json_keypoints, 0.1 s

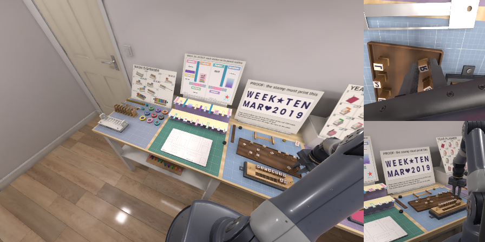R 487 -319 26, 0 0 -100, -95 -32 0, 24. Base. Camera 17 180 686, 65 24 -72, 35 -94 0
{"arm": {"points": [486.1, -318.4, 145.9, 507.4, -311.7, 26.0, 465.7, -325.7, 25.9]}, "base": [0.0, 0.0, 0.000]}

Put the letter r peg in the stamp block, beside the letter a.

{"arm": {"points": [485.7, -318.1, 145.3, 495.8, -315.5, 25.4, 476.8, -321.8, 25.3]}, "base": [0.0, 0.2, 0.000]}
